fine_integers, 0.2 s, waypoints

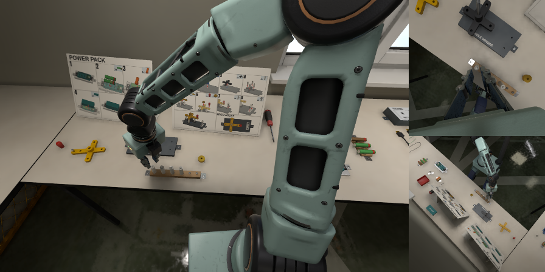R 340 296 908, 15 15 -98, 69 -73 0, 22. Base. Camera -3 130 1428, 65 -4 -76, -6 -100 0
33955,29637,90838,-28319,-11220,-3038,2239,0,0,0

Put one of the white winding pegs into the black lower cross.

33630,29559,90183,-28282,-11256,-2933,2237,-6,5,1
